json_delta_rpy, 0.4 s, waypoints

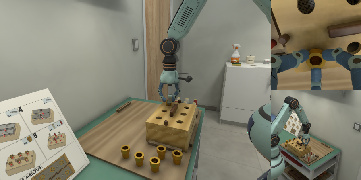R 409 122 128, 0 1 -100, 39 92 1, 24, tips 0 -20 146, 17 10 146, -17 11 146. Base. Camera 42 701 399, 68 -66 -30, -71 -71 -5

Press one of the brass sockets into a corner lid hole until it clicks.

{"arm": {"position": {"x": 0.0, "y": 0.0, "z": -6.0}, "rotation": {"roll": 0.0, "pitch": -0.1, "yaw": 0.0}, "grip": 0.06, "thumb": {"thumb_x": 0.0, "thumb_y": 20.5, "thumb_z": -10.3}, "index": {"index_x": -26.2, "index_y": -15.8, "index_z": -17.1}, "middle": {"middle_x": 25.1, "middle_y": -15.0, "middle_z": -16.1}}, "base": {"forward": 0.1, "left": 0.0, "turn_left": 0.0}}
